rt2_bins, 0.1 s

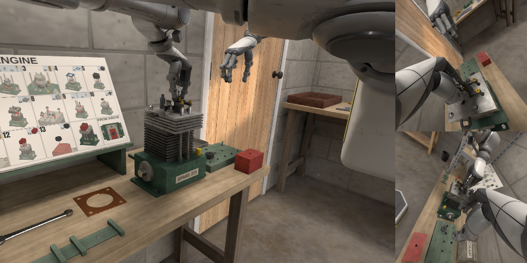R 572 -266 342, 0 1 -100, 27 96 1, 61, tips 12 12 134, 25 90 136, 7 90 136, -11 44 72. L 614 -26 294, 0 1 -100, -15 99 1, 8, tips 16 -34 134, 17 -68 135, 7 -48 71, -11 -45 63. Base. Camera 42 512 422, 64 -71 -29, -73 -68 6

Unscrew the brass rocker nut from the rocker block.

0 128 128 128 128 128 128 104 128 128 128 128 128 128 128 128 128 128 128 128 128 128 128 127 128 90 237 128 128 128 127 127 128 128 129 131 128 128 130 128 128 128
